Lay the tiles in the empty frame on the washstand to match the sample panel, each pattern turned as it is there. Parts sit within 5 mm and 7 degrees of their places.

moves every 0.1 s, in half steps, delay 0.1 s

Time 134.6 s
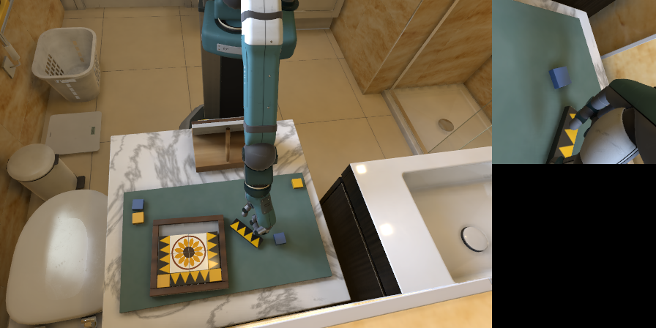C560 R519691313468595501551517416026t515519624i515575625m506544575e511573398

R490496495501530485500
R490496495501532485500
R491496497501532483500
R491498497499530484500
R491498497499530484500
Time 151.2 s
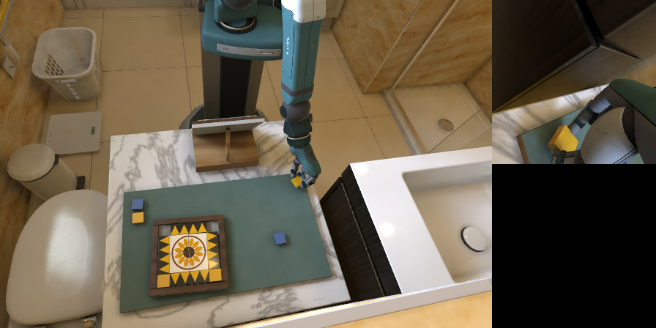C560 R556693348486598487561498421015t515526624i515566626m507544563e528562411

R433464461500516500500
R422476456500518500500
R417486453500520500500
R415490452500520500500
R415494452500518500500
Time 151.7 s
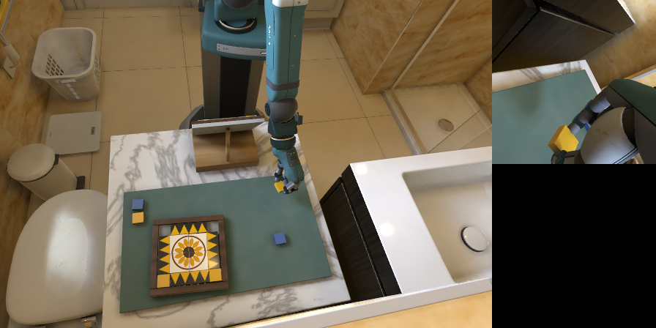C560 R539685338484598489548498412015t515526624i515566626m507544563e519558412

R415496452501518502500
R415498452500518500500
R413498453500518500500
R413502453498516501500
R416504454498516501500
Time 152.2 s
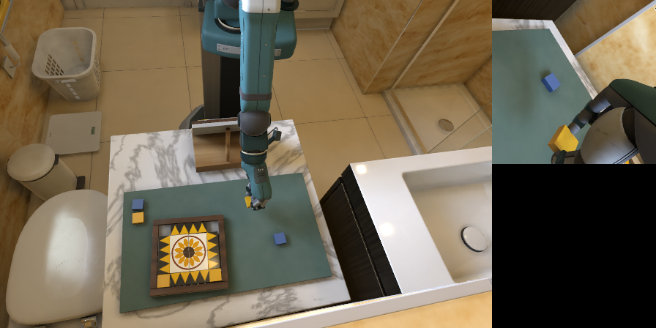C560 R517684325483598493532499405015t515526624i515566626m507544563e509561407

R416508456500516500500
R421512457500514500500
R436518466498510501500
R455520477498508501500
R475512489
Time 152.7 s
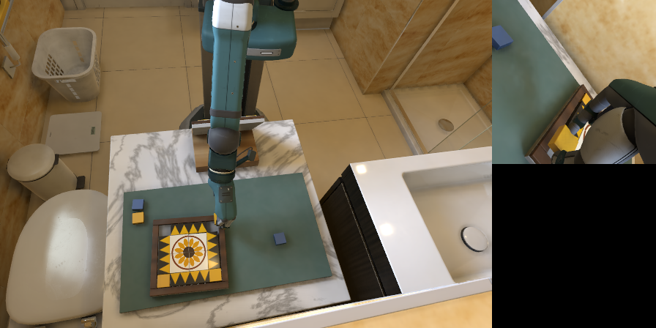C560 R496687314482598495519499402015t515526624i515566626m507544563e500568401

R491504497
hold
hold
R501506502501498502500
R503512501499496504500
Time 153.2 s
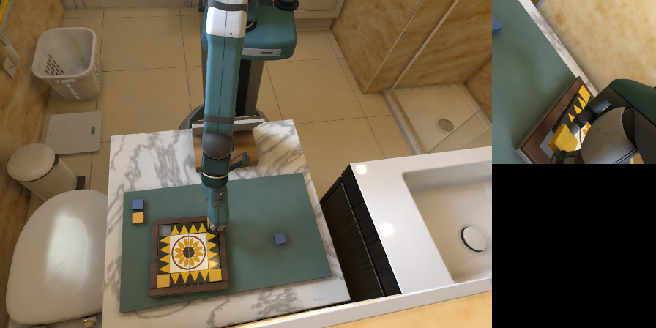C560 R493689312481598495517498401015t515526624i515566626m507544563e499570400

R502514499
R499512498
R497506497500500500500
R497502497498500501500
R498502501490500501500
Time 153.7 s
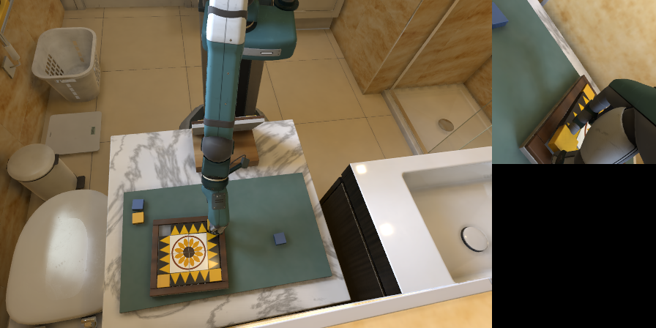C560 R493691312480598494519498402015t515526624i515566626m507544563e499572398

R499504504482500502500t501507499i501492499
R499504504485500501500t500502500i500497500
Rt500499500i500501500
Rt500497500i500503500
Rt500494500i500505499
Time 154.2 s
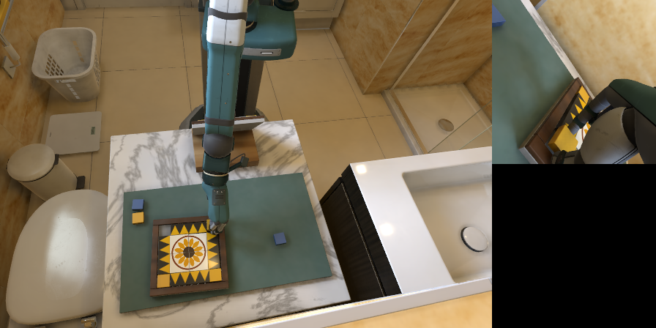C560 R493692312479597485519489402016t515525625i515568626m507544563e499572398

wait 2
Rt500495500
hold
Rt501495500
Rt501495500
hold
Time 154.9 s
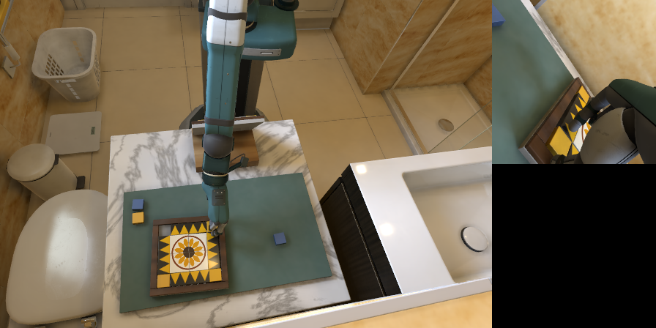C560 R493692312479597485519489402022t515521624i515572625m507544563e499572398

Rt501496501
hold
R500492500501504496500
R496484501503510491500t501494501i500503500m500499503
R490482501503518484500t500499500m500500506
R482486504504524480500t499502500m500498507
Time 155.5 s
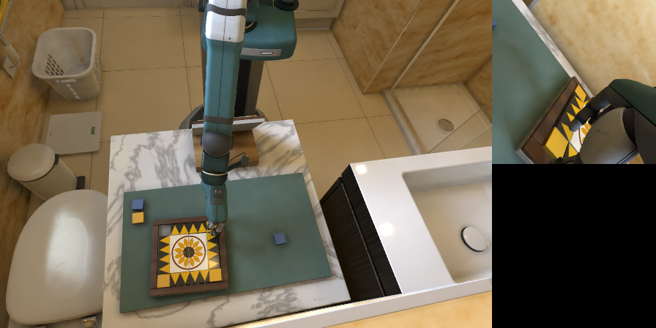C560 R492690312483598487513489401028t516516625i515574625m507544564e498571399

R477488506504528480500m500500506
R470488506502528480500m499500505
R465492507500528481500m499501504
R463494510498530482500
R459494511498530482500i500499500
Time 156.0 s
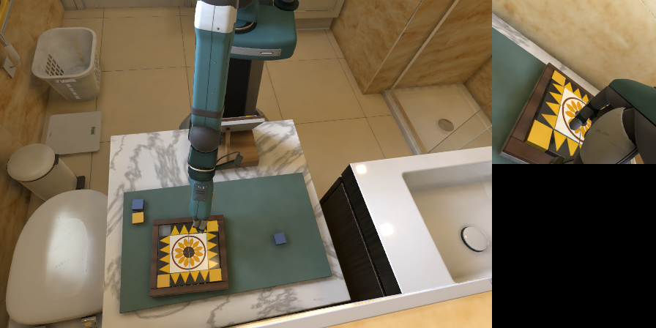C560 R486687314499600491485491402026t515518625i515575625m506544573e495568401

R458494512496530482500i500499500
R454496513496530482500
R452496514494528483500
R450498514493528485500
R450498514493528484500
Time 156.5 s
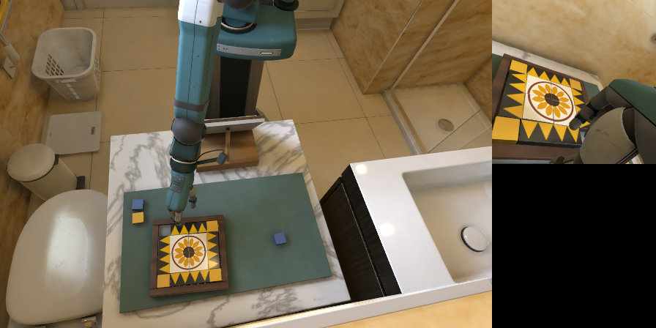C560 R474686317513598485457492410026t515519625i515575625m506544574e489567404

R450500514493530484500
R449500517491530484500
R447502517491528484500
R447502517489528487500
R447504517487528485500
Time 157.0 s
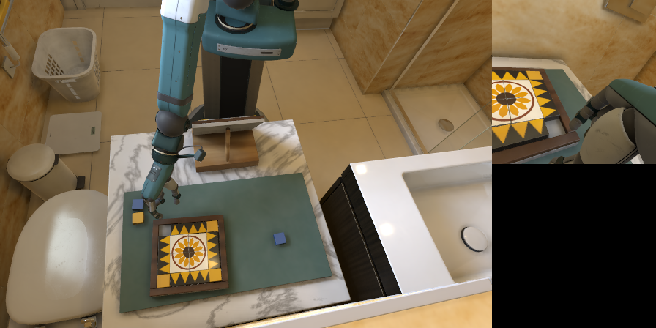C560 R461685320522593472433494426026t515519625i515575625m506544574e483567405

R448504515487528485500
R448506515485528486500
R449508517483526487500
R452510516483526487500
R454512513481526487500
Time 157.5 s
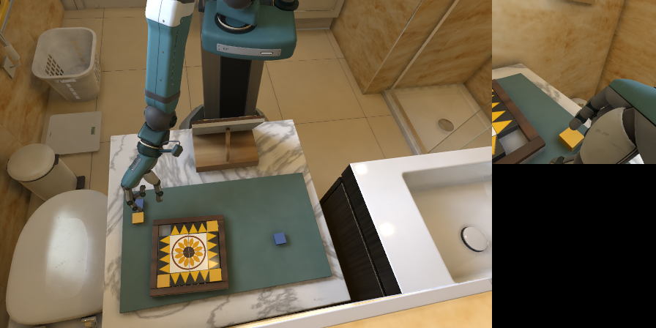C560 R448687324525585453415496447026t515519625i515575625m506544574e476569406

R459512509479524488500
R465516509477522488500
R474518504475520487500
R484520501475518489500
R492512501485510492500
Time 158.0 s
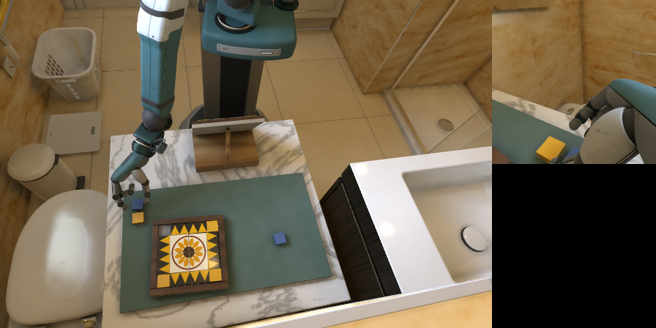C560 R439690325523571434406498466026t515519625i515575625m506544574e470575404

R496504501
R498500501498500501500
hold
hold
R505514484500498500500
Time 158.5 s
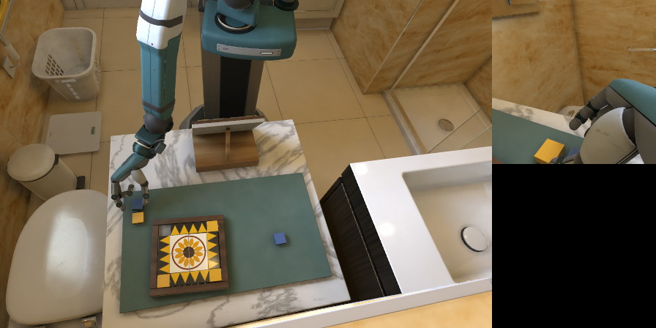C560 R438691324522566428405498470026t515519625i515575625m506544574e469578403

R509528470500496500500
R511530469500496500500
R507520477500496500500
R504510488
hold
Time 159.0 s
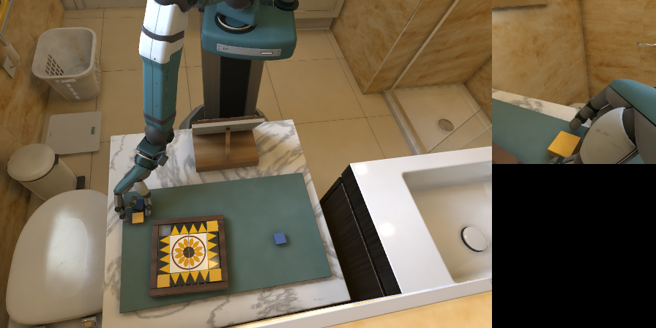C560 R440697318524566428406498467026t515519625i515575625m506544574e470584399

R500500500
Rt500506500i500495500
hold
Rt500506500i500495500
Rt500506500i500495500
Rt500506500i500495500
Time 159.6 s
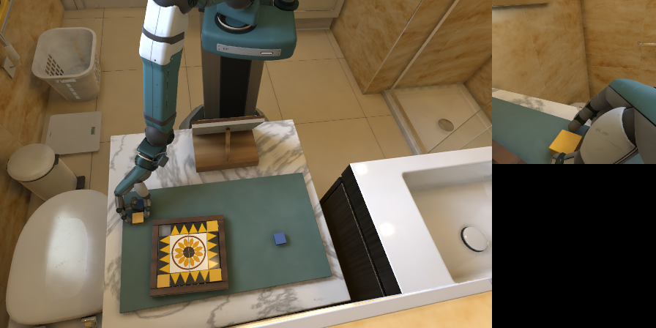C560 R440697318524566428406498467019t515524625i515571625m506544574e470585399

Rt500506500i500495500
Rt500503499i500497499
Rt501507498i501493498m500500498
R499500498503498501500t501508497i501491497m501500497
R499498496512494504500t501509497i501491498
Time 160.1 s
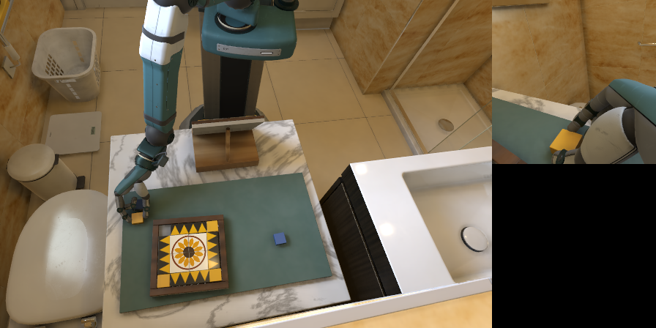C560 R440697318524566428406498467015t515527625i515569625m506544573e470585399

R498496494524488509500m500500497
R498496494529484512500m500500497
R498494494530482513500m500500497
R499496492528480514500
R499498490526478515500m500500497
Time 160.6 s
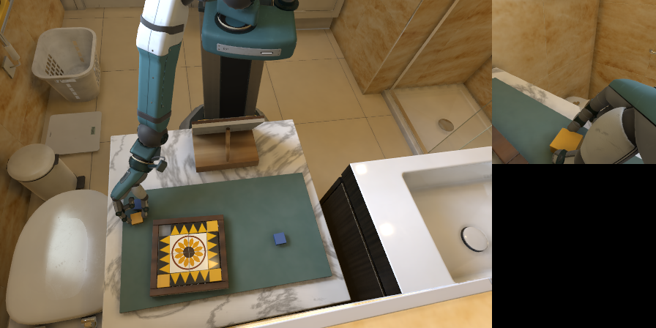C560 R440697317525580446410498456014t515527624i515568625m506544569e471581400

R499498492524478515500
R499498492524476515500
R499500490522476516500m500500497
R498500492520474515500
R499500492518474517500
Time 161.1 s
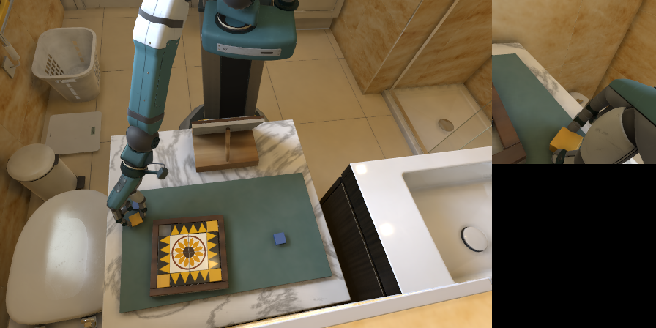C560 R440696316522593471423498437014t516527624i515568625m507544565e472580401

R499500492516472516500t500509498m500501499
R500500494516472516500
R500500494514472517500
R503500495512472517500
R503500495510472518500
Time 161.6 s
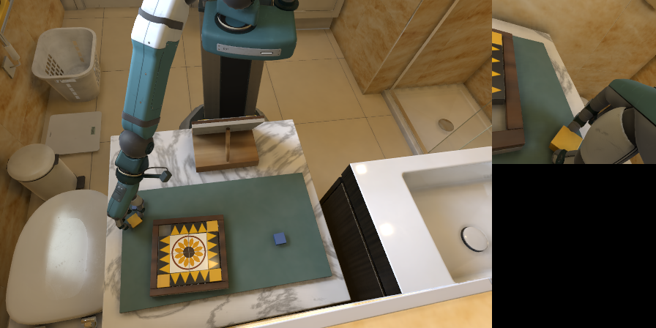C560 R439696315511599490442498419014t516527624i515568625m507545563e472581400

R503502495510472518500
R503502497511470520500
R504502499509470520500
R504502499506472519500t499508498
R504502501506472519500
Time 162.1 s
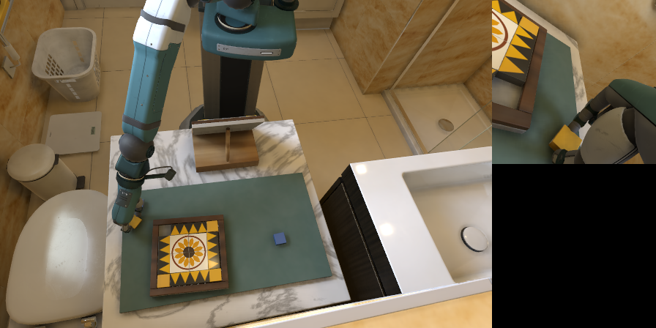C560 R439696314496600500464498407014t516528624i515568625m507545563e473581399

R504502501505472522500
R504502501503472522500
R504502501503472522500
R504502501503472522500
R505502503501474523500
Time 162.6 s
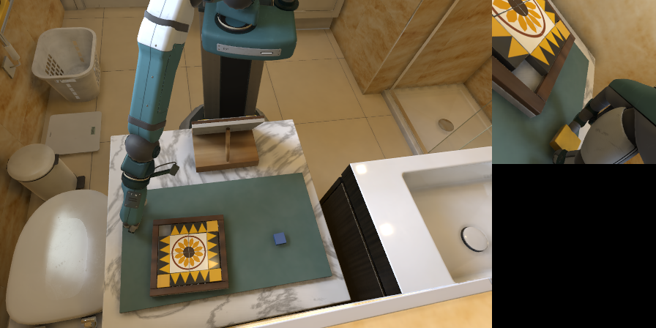C560 R439696314476597500491498400014t515528624i515568625m507545563e475581399

R505502503497474524500
R505504503498474526500
R505504503496476527500
R503504503496476527500
R503504503494478527500
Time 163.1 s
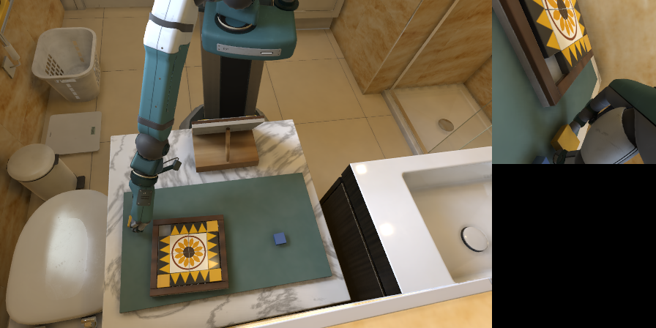C560 R440697314453588490518498402014t515528624i515568625m507545563e476580398

R503504503493482523500
R501502502497496505500
R497500499503512484500
R495498497506520475500
R495498497506520475500
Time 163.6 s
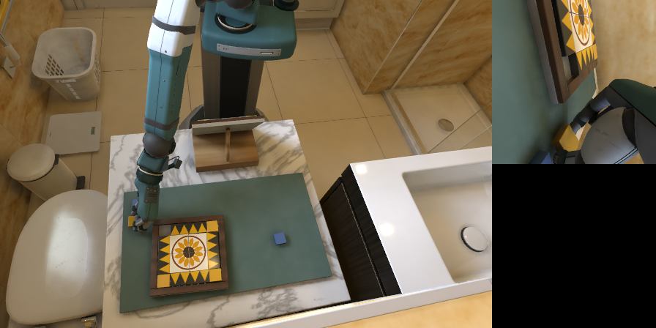C560 R440697314446582484526498403014t514528624i515568625m507545563e477580398

R495498497505522475500
R495496497503522478500
R497480497502514487500
R504462499501504496500
R525446494500496500500
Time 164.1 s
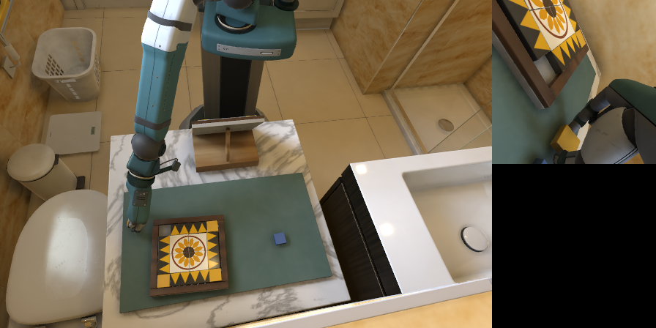C560 R440696314461592495509499400014t514528624i515568625m507545563e476579399

R544442488500492500500t502508499i501491498
R532462489500494500500
R511488496
R502500499
hold
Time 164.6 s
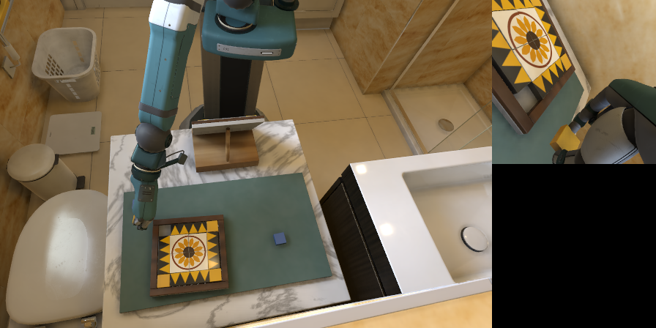C560 R446685312462592494512499401014t515527624i515568625m507545563e480572402

hold
hold
R539500489500492500500
R575502480500486500500
R569516480500486500500
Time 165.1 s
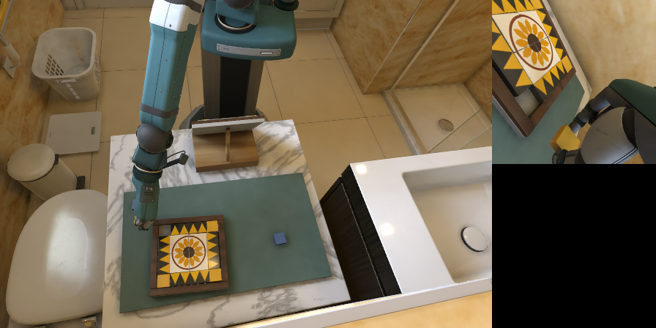C560 R447685312462592494512499401014t515527624i515568625m507545563e482572402

R544528488500492500500
R521520493500496500500
R508506498
R504500501
hold
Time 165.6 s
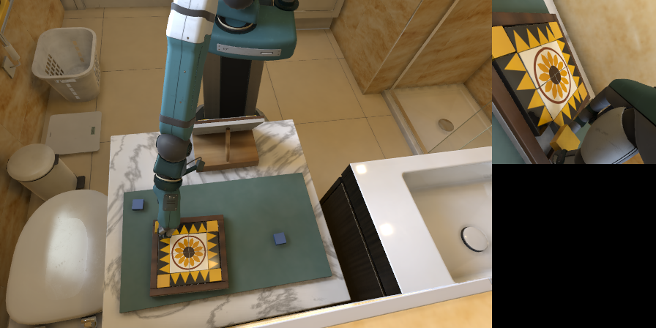C560 R460689308462592491521499402014t515527624i515568625m507545563e486575399

hold
hold
R503508503498498501500
R508514504499496503500
R507514502
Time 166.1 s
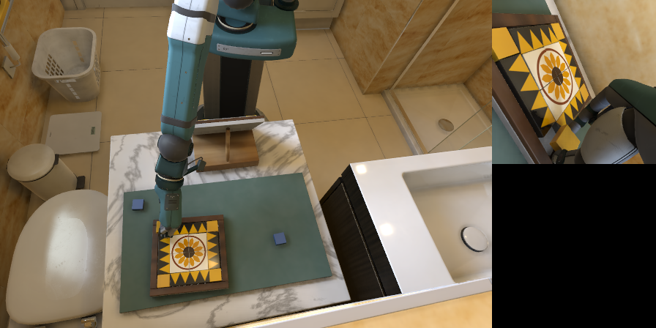C560 R461690309462592490522498402014t515527624i515568625m507545563e486575399

R504508499
R503504497
R503502497497500499500
R503502501488500502500
R501504504480500504500t500506499i501493499
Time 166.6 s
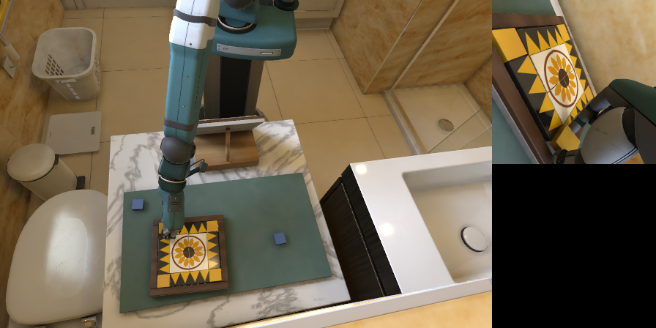C560 R462692308462592488523497403014t515527624i515568625m507545563e486576398

R501504504486500502500t500502500i500498500
Rt500499500i500501500
Rt501497500i500503500
R498502501500500500500t501496500i500504500
Rt501496500
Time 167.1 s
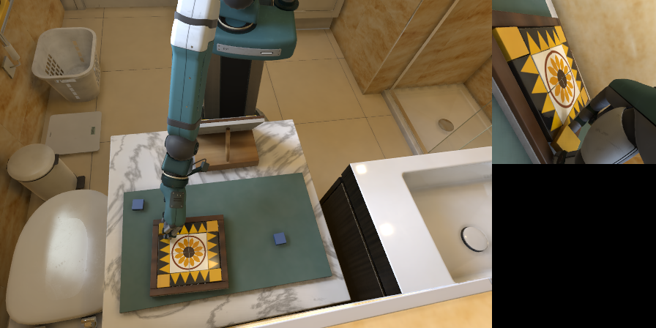C560 R462692309460590481523489403017t514526624i515571626m507545563e486576398

Rt501496500
Rt501496500i500499499
hold
Rt502496501i500499500
Rt502496501
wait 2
R498484501497502499500t502496501
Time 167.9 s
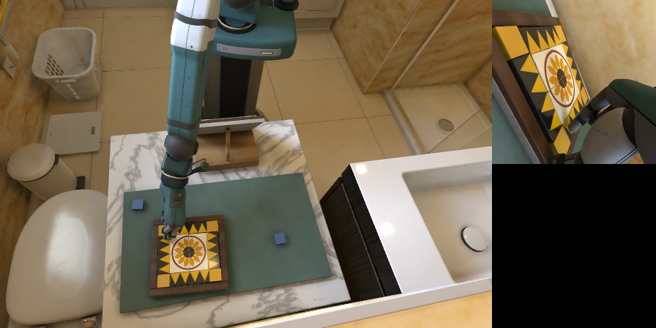C560 R462692309460589481522489403020t514523624i515572625m507545563e486576398

R498464501497504497500t503490500i500505500m500499502
R496436501491508492500t500482499i500517500m500499506
R490418503488514489500t499478499i500524500m500498507
R481410506486518488500m500499507
R471412507485518486500m500500506
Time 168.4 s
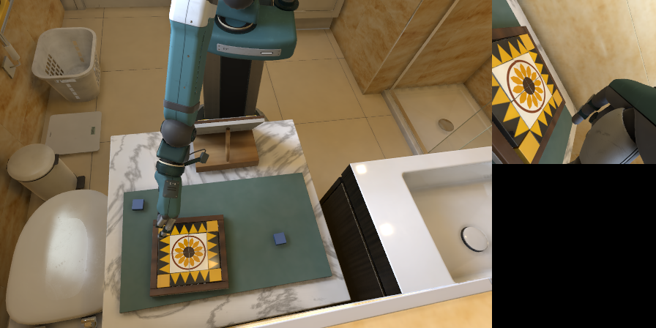C560 R460677309464590477514481403049t515503624i515591626m507543569e487568403

R463414510483520487500t500497500
R455416510481520487500
R447422513482520489500
R442428515480520490500
R436434517478522490500
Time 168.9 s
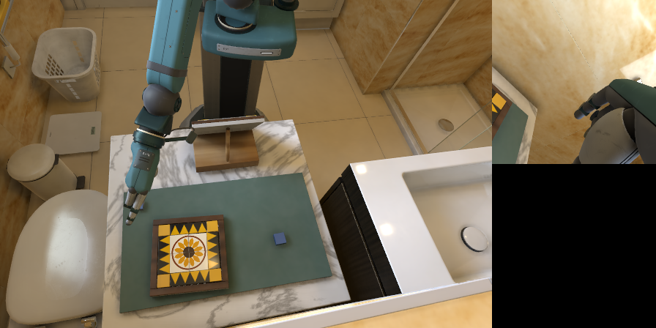C560 R449654312470590468492464407057t515497624i515596626m507543574e486556415

R432438518476522491500
R432446518475520494500
R433454520473520494500
R435462519473518496500
R440470517472516497500
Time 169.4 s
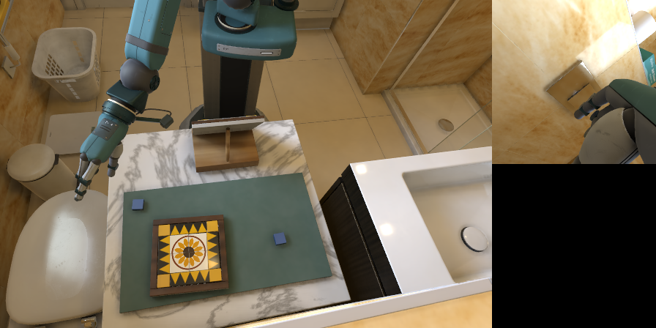C560 R432639316469583453472445422057t515497624i515596626m507543574e482552423

R456482514470512499500
R470492512471508501500
R483496506481506500500
R492500502492502501500
hold
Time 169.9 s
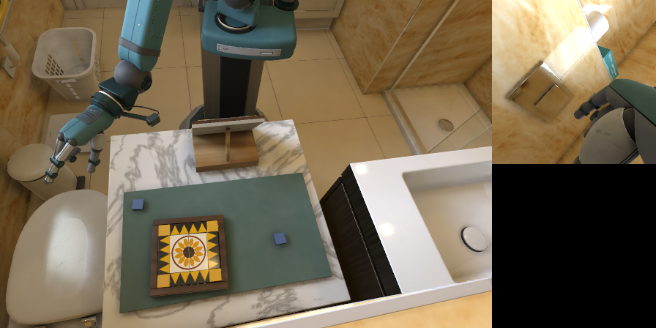C560 R423634318465571439465430439057t515497624i515596626m507543574e478553423

hold
hold
hold
hold
hold
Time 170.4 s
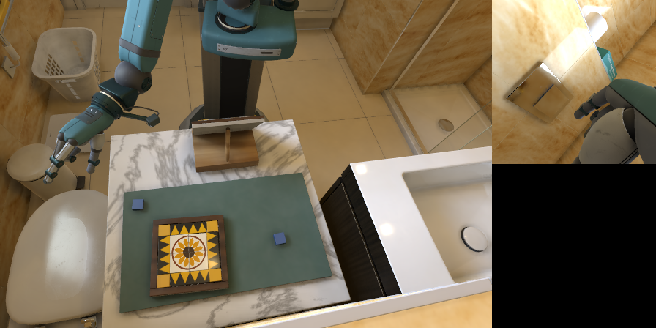C560 R423635318465570438465429439057t515497624i515596626m507543574e478553422

hold
hold
hold
hold
hold
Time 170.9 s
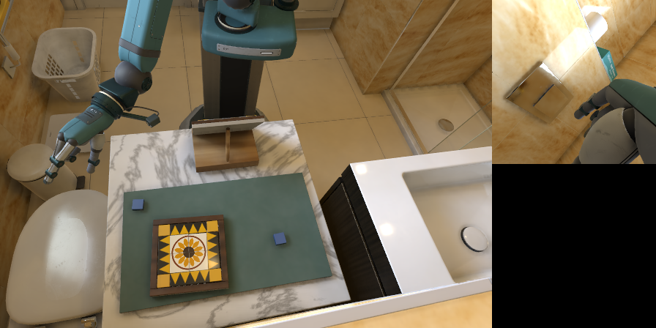C560 R423635318465570438465429439057t515497624i515596626m507543574e478553422

done
